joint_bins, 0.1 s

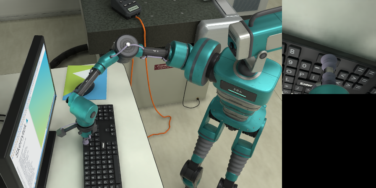R joints -42 127 35 63 -63 68 14, 504 -415 23, 5 -6 -100, -28 -96 5, 40. Torso joints 439. Camera 1048 135 1054, -61 -35 -71, -53 85 3

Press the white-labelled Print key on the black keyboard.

128 128 128 128 128 128 128 255 128
